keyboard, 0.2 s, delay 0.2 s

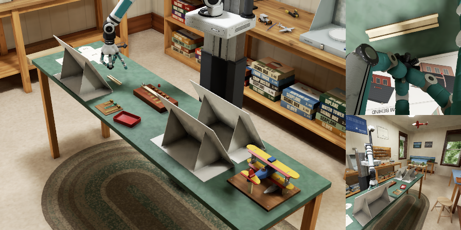R -377 1287 2620, -3 100 -2, -49 -3 -87, 1, tips 0 -7 132, 92 -30 144, 6 7 132, -7 6 132, -91 -30 144. Base. Camera 1395, 0 53 85, 100 0 0

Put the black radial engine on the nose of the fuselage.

> d22 r20 s36 k1 q2 j1 x1 thumb 0 -1 0 index -2 1 1
